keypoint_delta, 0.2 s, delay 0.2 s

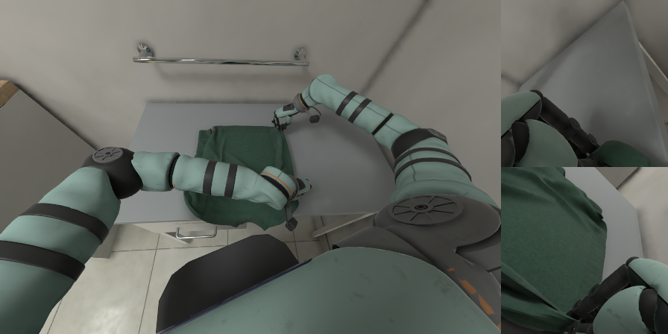R 141 484 473, 4 100 -2, -97 4 23, 0, tips 12 29 105, 17 41 105, 3 43 103. L 163 483 189, 7 100 5, -84 8 -53, 0, tips 14 -26 104, 18 -38 104, 3 -37 104. Base. Head -22 52. Camera 733, 4 86 51, 100 -5 0

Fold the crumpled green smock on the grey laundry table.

R467486501519496495528499493t505530486i498480490m500494498 L468487493521499511520495511t502472488i497518490m502507496 B500500500 E501500
